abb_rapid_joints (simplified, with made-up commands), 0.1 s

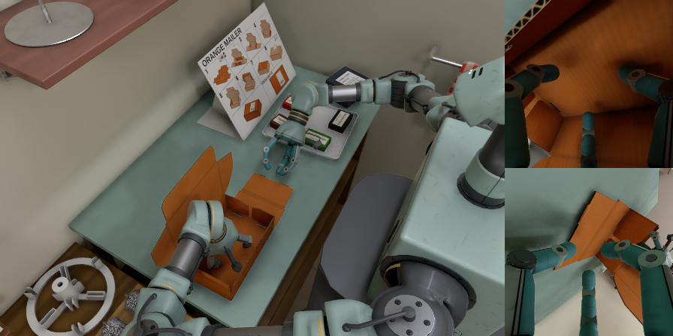R joints 40 56 -54 90 -86 77 78, 451 -220 51, -2 79 -62, -2 62 79, 35, tips 0 -25 145, 21 12 145, -23 13 145. L joints 72 33 -95 107 -126 75 145, 447 63 31, 2 -29 -96, -3 96 -29, 78, tips 0 47 146, 41 -23 147, -40 -24 147. Torso joints 407. Base. Camera 137 451 933, 33 -55 -76, -86 -51 -1
T_ROB_R: MoveAbsJ [39.6,55.9,-53.7,89.6,-85.8,76.7,77.8], v10, fine, tool0;
T_ROB_R: g_MoveTo 35.4;
T_ROB_R: Set_thumb [0.0,-25.4,145.4];
T_ROB_R: Set_index [21.4,12.4,145.0];
T_ROB_R: Set_middle [-23.4,13.2,145.0];
T_ROB_L: MoveAbsJ [72.5,32.9,-94.8,106.7,-126.2,75.5,145.4], v10, fine, tool0;
T_ROB_L: g_MoveTo 77.7;
T_ROB_L: Set_thumb [0.0,46.9,146.3];
T_ROB_L: Set_index [40.6,-23.2,146.6];
T_ROB_L: Set_middle [-40.4,-23.7,146.6];
Set_torso [406.5];
Set_base [0.0,0.0,0.0];

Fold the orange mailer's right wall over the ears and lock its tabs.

T_ROB_R: MoveAbsJ [39.7,55.6,-53.8,89.3,-86.0,76.8,77.8], v20, fine, tool0;
T_ROB_R: g_MoveTo 43.1;
T_ROB_R: Set_thumb [0.0,-29.8,146.8];
T_ROB_R: Set_index [25.9,14.7,146.7];
T_ROB_R: Set_middle [-25.7,14.6,146.9];
T_ROB_L: MoveAbsJ [69.5,33.5,-93.8,105.7,-125.2,71.8,144.4], v150, fine, tool0;
T_ROB_L: Set_thumb [0.0,46.2,148.7];
T_ROB_L: Set_index [40.8,-23.4,146.6];
T_ROB_L: Set_middle [-40.1,-23.5,146.7];
